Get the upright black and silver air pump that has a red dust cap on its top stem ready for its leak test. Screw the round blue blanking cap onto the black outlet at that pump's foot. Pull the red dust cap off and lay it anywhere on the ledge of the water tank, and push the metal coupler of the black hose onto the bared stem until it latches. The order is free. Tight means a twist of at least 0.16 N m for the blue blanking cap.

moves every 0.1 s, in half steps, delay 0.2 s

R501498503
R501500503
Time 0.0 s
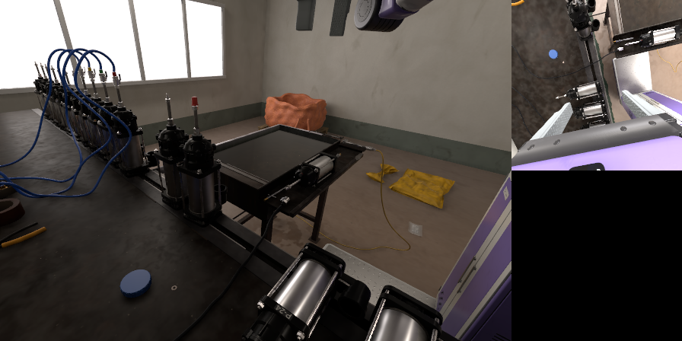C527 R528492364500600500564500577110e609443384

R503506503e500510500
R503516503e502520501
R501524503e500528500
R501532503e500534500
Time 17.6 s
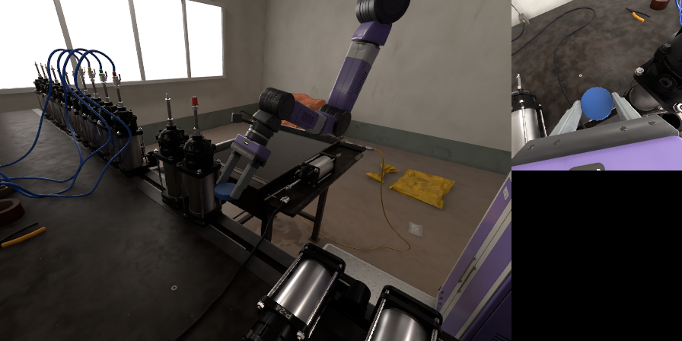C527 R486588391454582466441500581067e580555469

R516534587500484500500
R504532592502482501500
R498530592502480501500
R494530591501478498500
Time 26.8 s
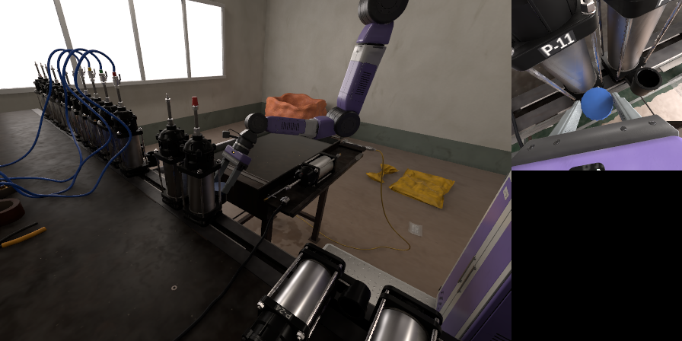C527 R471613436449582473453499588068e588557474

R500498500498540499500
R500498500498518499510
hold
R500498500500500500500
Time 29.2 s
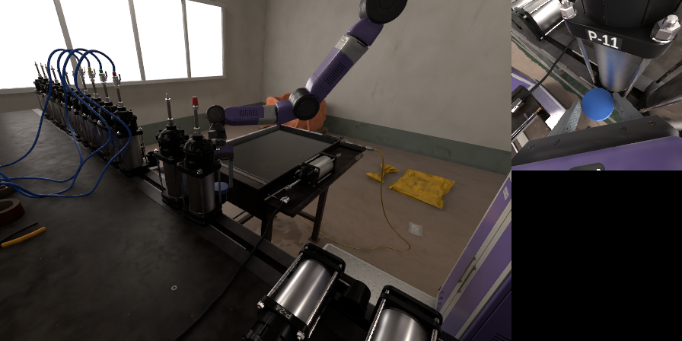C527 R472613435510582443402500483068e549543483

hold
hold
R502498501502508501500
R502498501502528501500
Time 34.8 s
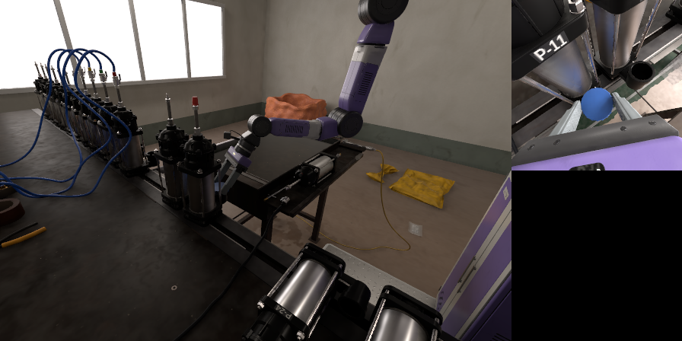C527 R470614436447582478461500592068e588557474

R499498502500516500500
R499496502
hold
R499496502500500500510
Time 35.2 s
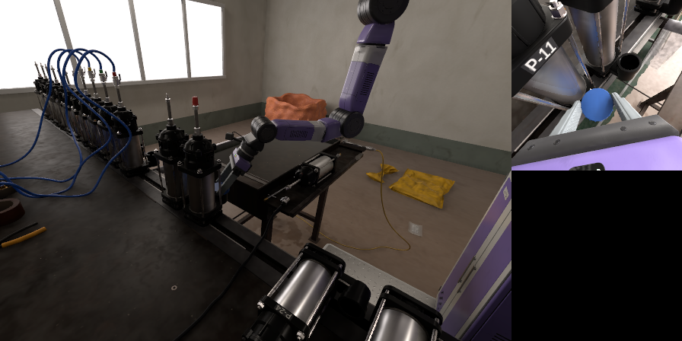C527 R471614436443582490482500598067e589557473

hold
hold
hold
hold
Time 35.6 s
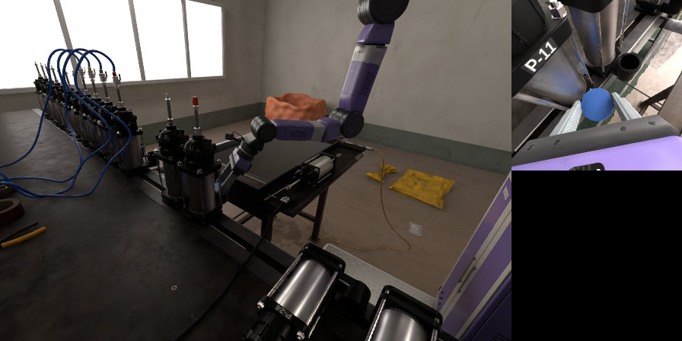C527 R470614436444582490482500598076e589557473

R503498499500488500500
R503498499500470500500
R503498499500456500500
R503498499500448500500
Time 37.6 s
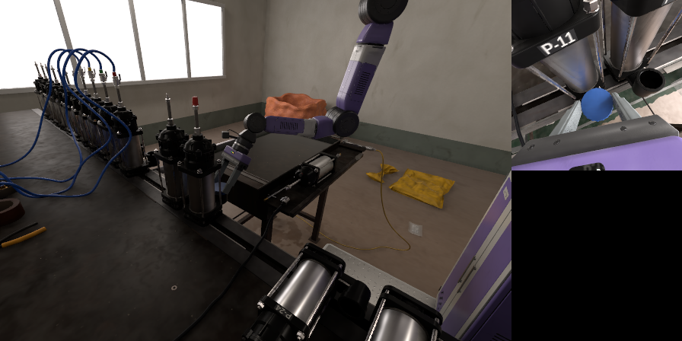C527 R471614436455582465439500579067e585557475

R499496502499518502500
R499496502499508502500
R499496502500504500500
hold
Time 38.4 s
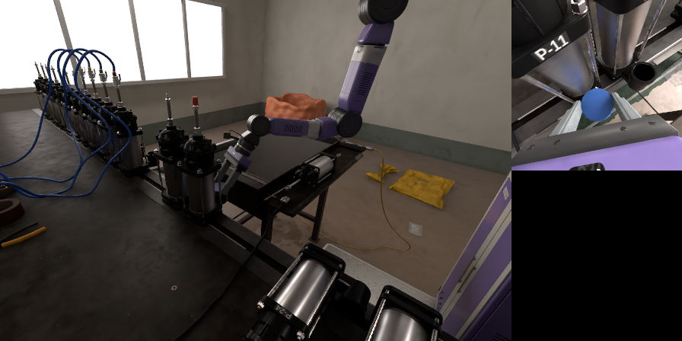C527 R471614436450582472452500588067e588557474

R503498499
hold
R503498499500486500500
R503498499500470500500
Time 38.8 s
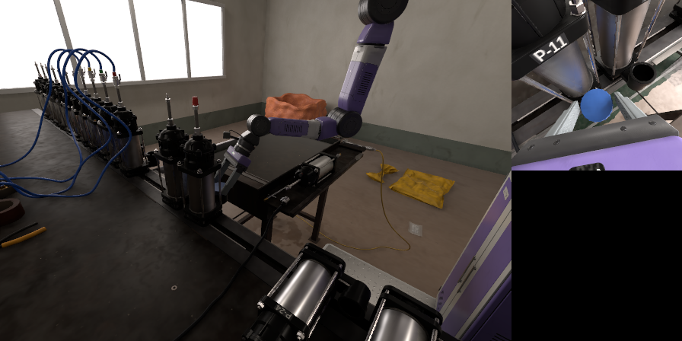C527 R470614436449582473453500588078e588557474

R502498501500456500500
R503498499500448500500
R503496499500450500500
R504496501500456500497
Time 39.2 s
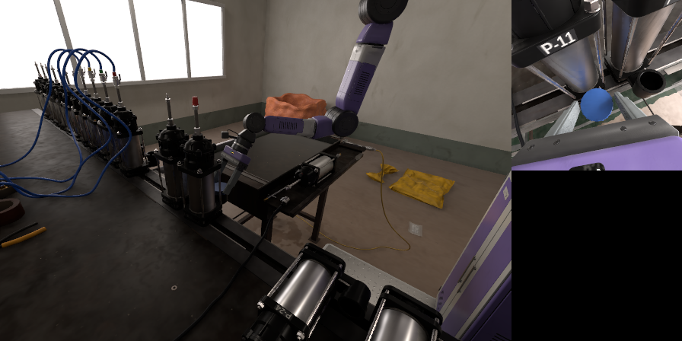C527 R471614436458582461432500573078e585557475

R502496501500472500496
hold
R502498501500498500497
hold
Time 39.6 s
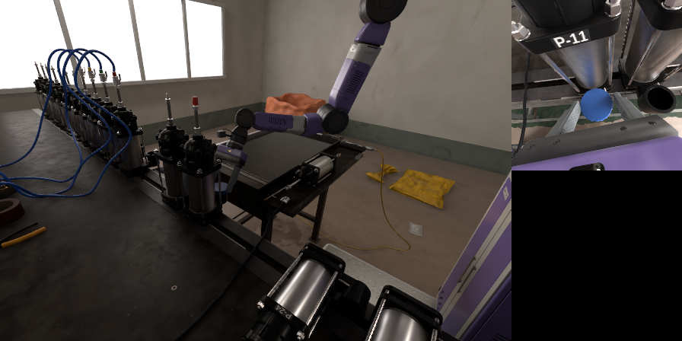C527 R471614436470582451415500553074e576555478

R502498501500500500497
hold
R500498500500500500497
hold
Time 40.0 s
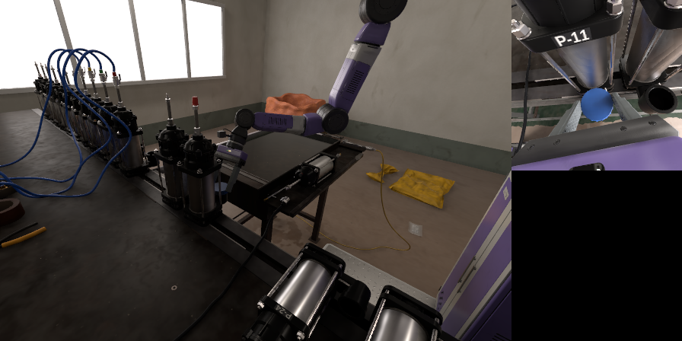C527 R471614435470582451415500553068e576555478

hold
R499498502499502502500
R499498502499520502500
R497498501500544500500
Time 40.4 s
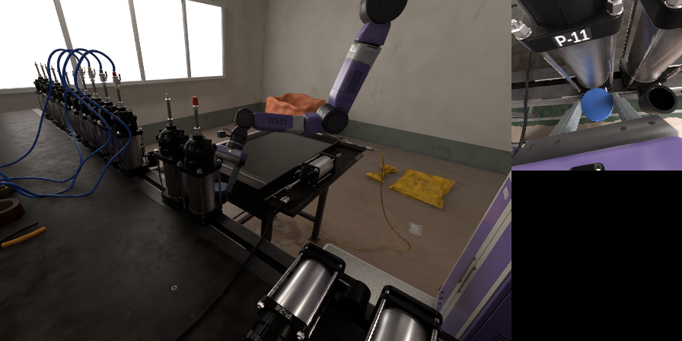C527 R471614435470582451415500552067e576555478

R497498503500564500500
R499498504500576500508
R499496504500576500500
R499496504500564500497
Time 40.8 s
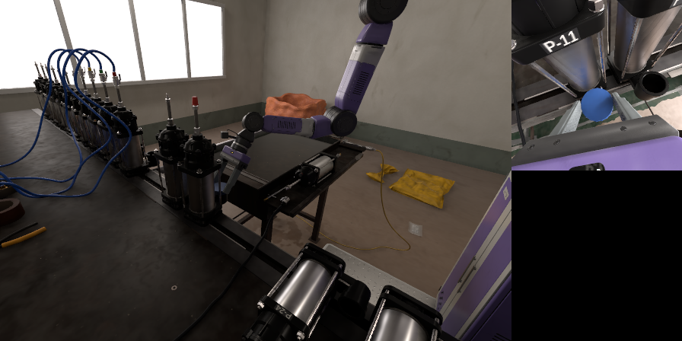C527 R471614436455582464438500578067e584556476

R499496504500540500500
R499496502500518500500
hold
R501496503500502500508
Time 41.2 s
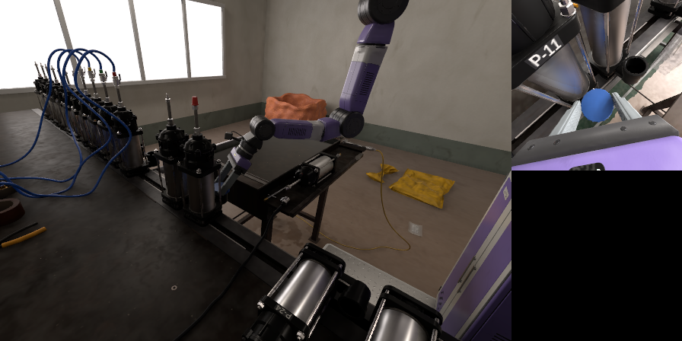C527 R470614436445582483471500596068e589557474

hold
hold
R501496503500502500510
hold
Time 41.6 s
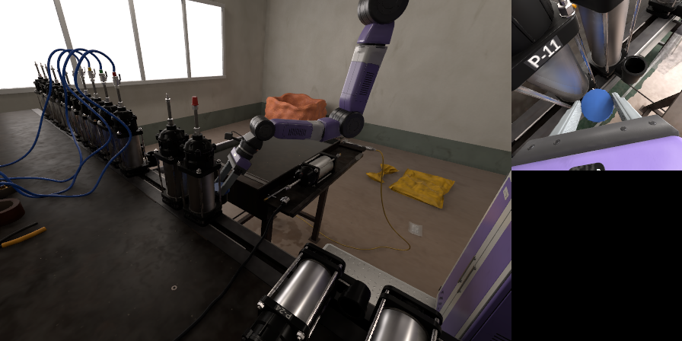C527 R470614436445582483472500596068e589557473

R502498501500494500500
R503500499500478500500
R503500499500462500500
R503498499500452500500
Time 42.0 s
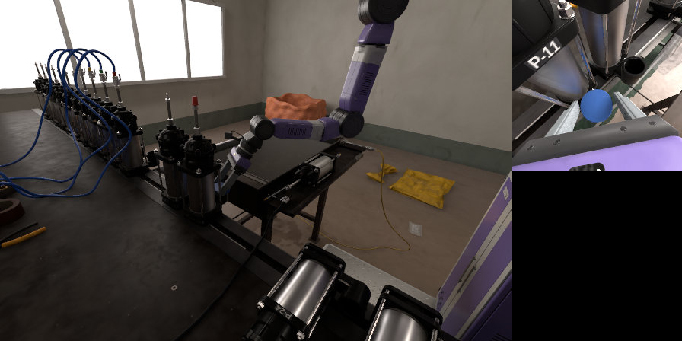C527 R470614436446582480465500594077e589557474

R503496499500448500500
R503496499500452500500
R503498499500464500497
R502498501500482500496
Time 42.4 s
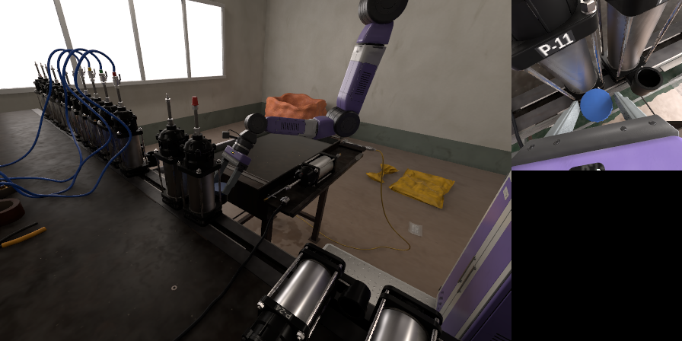C527 R471614436457582462434500575077e585557475

R502498501500494500500
R500498500500498500497
hold
R499496502500502500497
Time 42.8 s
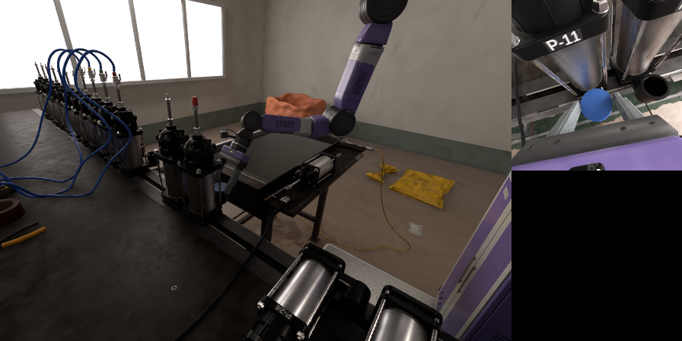C527 R471614436460582458428500569071e583556476

hold
R499496502500500500497
hold
hold
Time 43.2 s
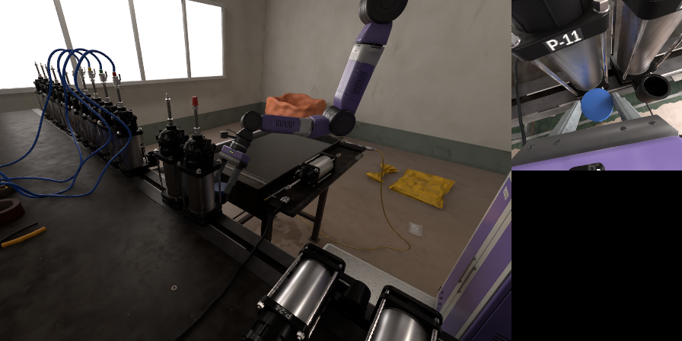C527 R471614435460582458428500569068e582556476

R499496502499504502500
R499496504499516502500
R499496504500526500500
R497496501500528500500
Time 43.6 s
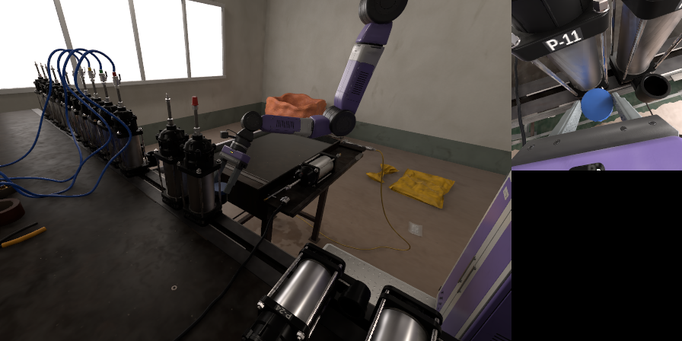C527 R471614436459582459429500571068e583556476

R497496501500524500500
R497496501500514500500
hold
R499498502499502502497
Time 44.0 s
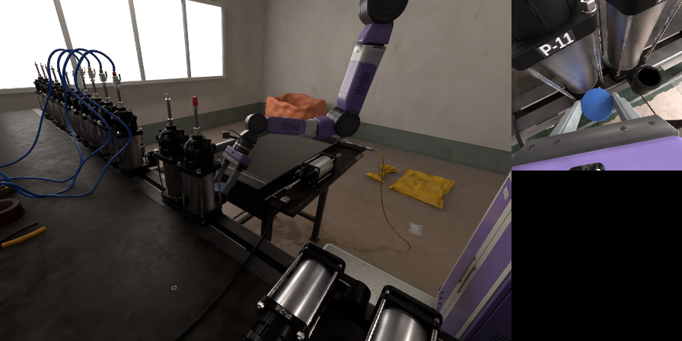C527 R471614436453582467443501582066e587557475

hold
hold
hold
hold
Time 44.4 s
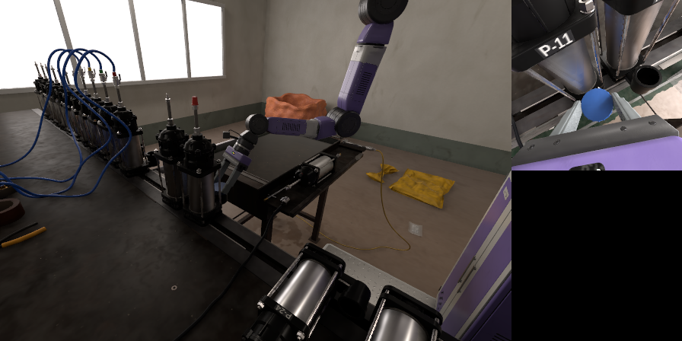C527 R471614436452581467444501583066e587557475

R499498502502500501512
hold
hold
hold
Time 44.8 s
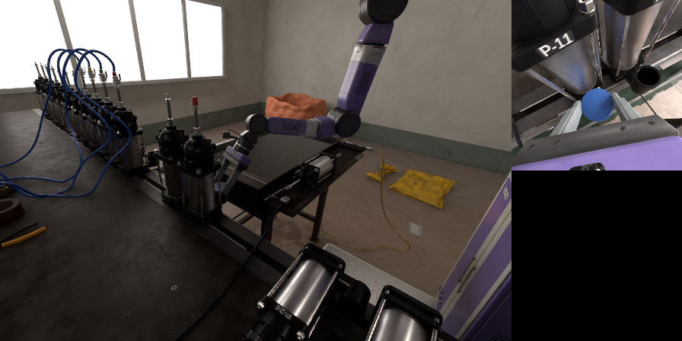C527 R471614436452582467444500583070e587557475

R503498499500494500500
R503498499500478500500
R503498499500462500500
R503498499500450500500
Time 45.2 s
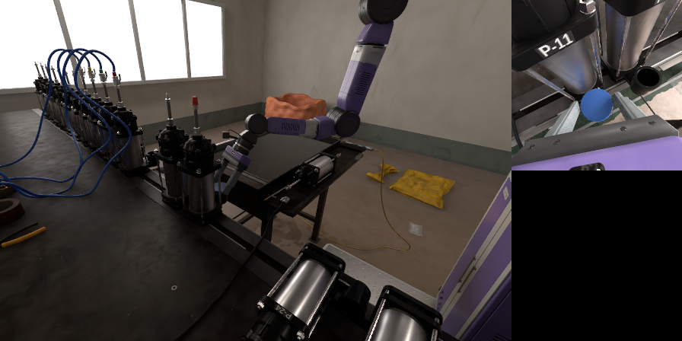C527 R471614436454582466441500580078e586557475

R502496501500448500500
R502496501500452500500
R504498501500464500497
R504498499500482500496
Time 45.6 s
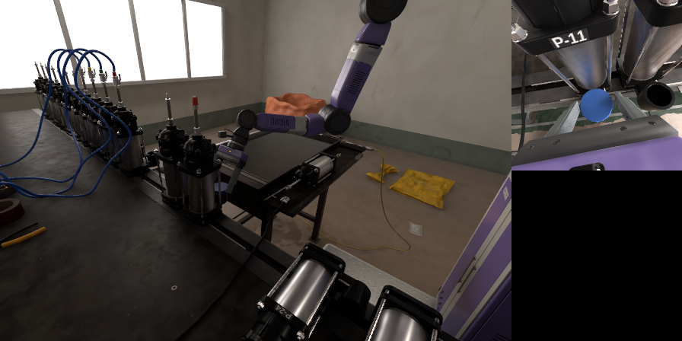C527 R471614436468582452416500554078e578555477

hold
R500496500
R499496502500500500497
hold
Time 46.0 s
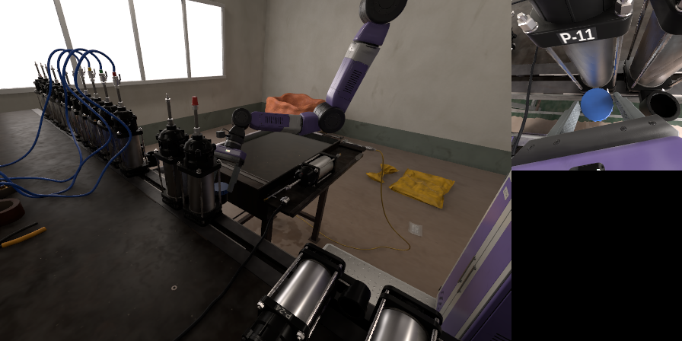C527 R471614435475582448410500544074e573554479

R500498500500500500497
hold
R500496500500502500497
hold
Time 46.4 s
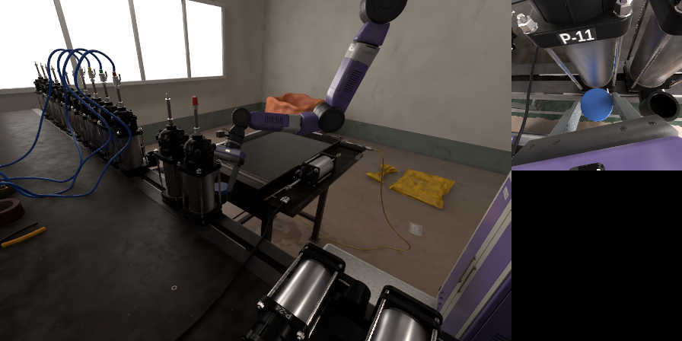C527 R471614435475582448410500543068e573554479

R499496502500500500497
hold
R499496502500508500500
R497498501500530500500
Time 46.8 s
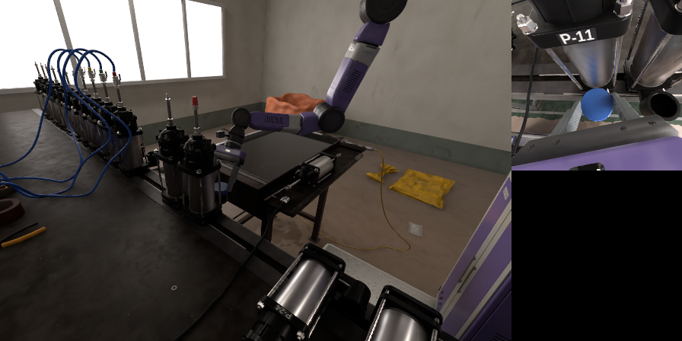C527 R471614435475582448410500544066e573554479

R497498501500554500500
R497498503500572500508
R499498504500578500500
R498496506500572500508
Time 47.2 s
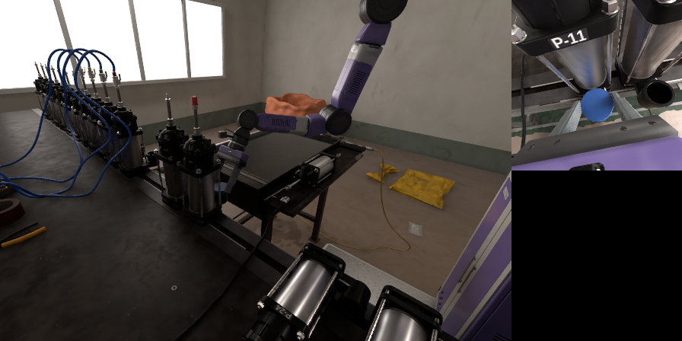C527 R471614435459582460430500571068e583556476

R497496503501554504508
R499498502499526502500
R500498500
hold
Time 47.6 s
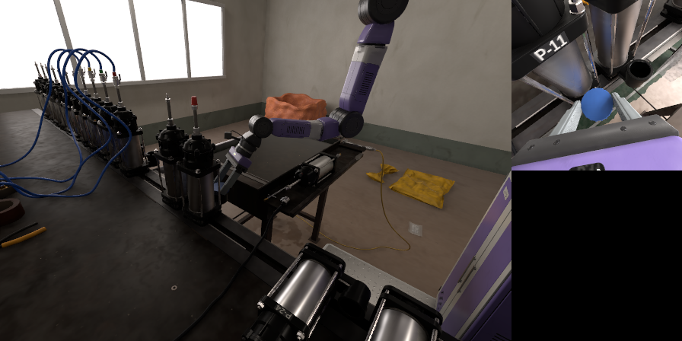C527 R471614436446581478462500592068e589557474

hold
hold
hold
R500498500500502500510
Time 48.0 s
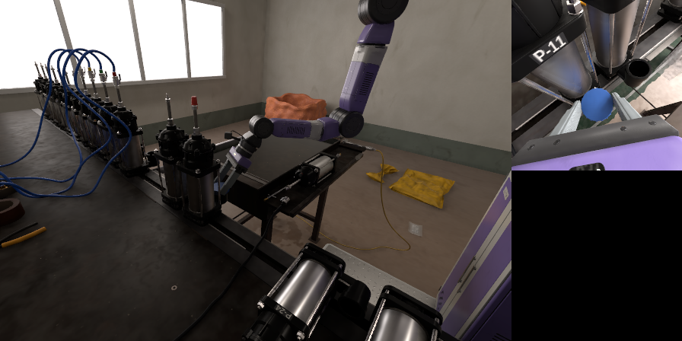C527 R471614436446582478462500592067e589557474

hold
hold
hold
R504498501500494500500
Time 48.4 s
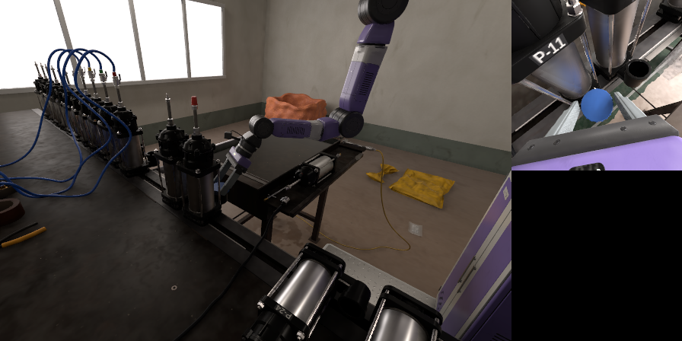C527 R470614436446581478462500593077e589557474

R504498501500478500500
R503498499501462498500
R501498498501450498500
R503498499500448500500
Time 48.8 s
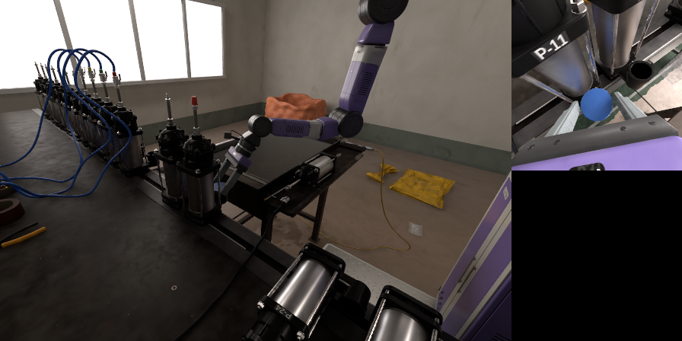C527 R471614436451582471449500586077e588557474

R503498499498452499500
R502496501498464499497
R502496501500482500496
R503498499500494500500
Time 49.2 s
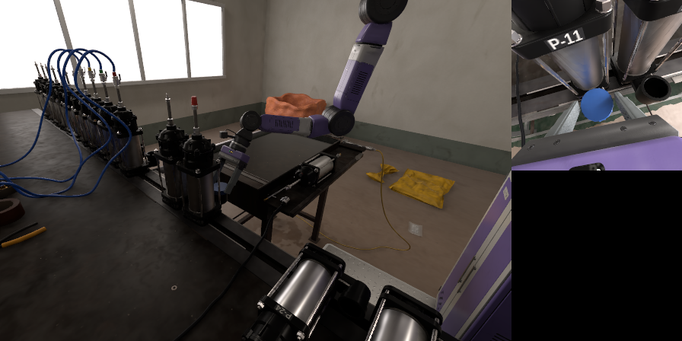C527 R471614436462582456424500565077e582556476

R502498501500500500497
hold
R502498501500500500497
R500498500
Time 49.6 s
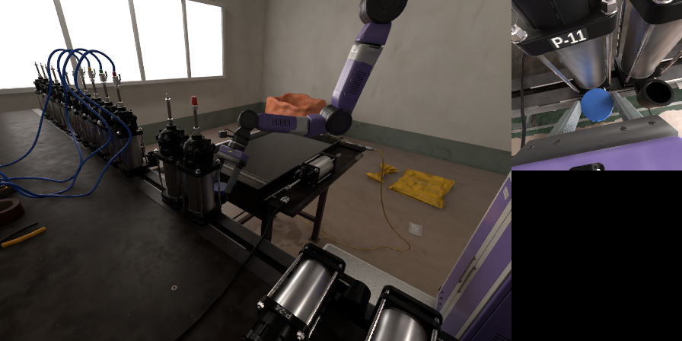C527 R471614436465582454421500562070e580556477

R500498500500500500497
hold
hold
R500498500500510500500
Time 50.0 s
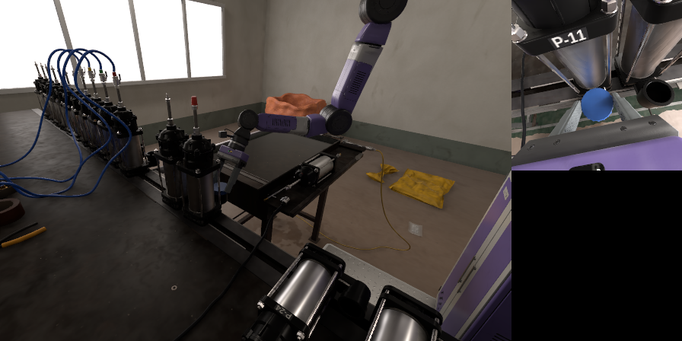C527 R471614436465582454421500561067e580556477

R499498502500532500500
R499498502500552500508
R499498504500568500500
R497498503502574501500
